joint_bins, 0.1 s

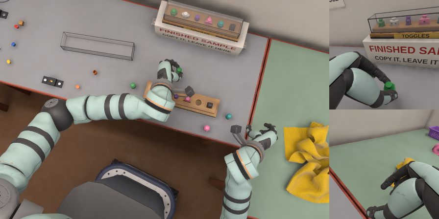R joints 27 19 -6 119 32 -118 120, 539 -253 82, 43 28 -86, 54 -84 0, 24, tips 13 14 105, 13 64 105, 6 36 62. L joints 55 18 -46 94 37 -114 155, 593 33 64, 43 -35 -83, -64 -77 0, 6, tips 13 -26 104, 13 -52 105, 5 -38 53. Torso joints 214. Base. Camera 332 -52 1070, 13 7 -99, 45 -90 0

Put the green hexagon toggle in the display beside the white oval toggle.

128 128 128 128 128 128 128 76 128 128 128 128 128 128 128 128 128 124 139 127 141 131 139 116 0 128 128 128 128 128 128 128 128 128 128 128 128 128
